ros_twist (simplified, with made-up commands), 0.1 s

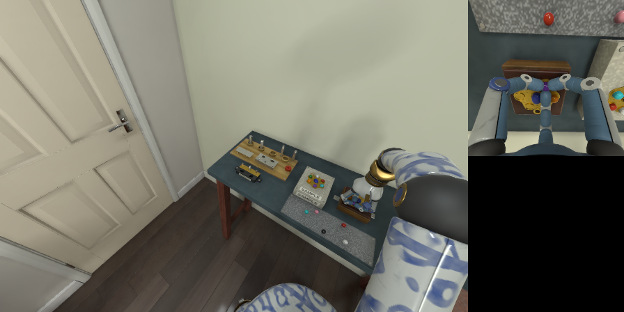R 582 38 43, 0 1 -100, 46 89 0, 9, tips 0 -13 132, 11 6 133, -12 6 132. Base. Camera 5 202 647, 58 44 -69, 61 -79 0

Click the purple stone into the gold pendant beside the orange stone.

twist: {linear: {x: -0.005, y: 0.009, z: 0.043}, angular: {x: 0.00, y: 0.00, z: 0.00}}
gripper: {position: 0.013}
thumb: {thumb_x: 0.000, thumb_y: -0.013, thumb_z: 0.000}
index: {index_x: 0.006, index_y: 0.010, index_z: 0.001}
middle: {middle_x: -0.006, middle_y: 0.010, middle_z: 0.001}
cmd_vel: {linear: {x: 0.000, y: 0.000}, angular: {z: 0.00}}
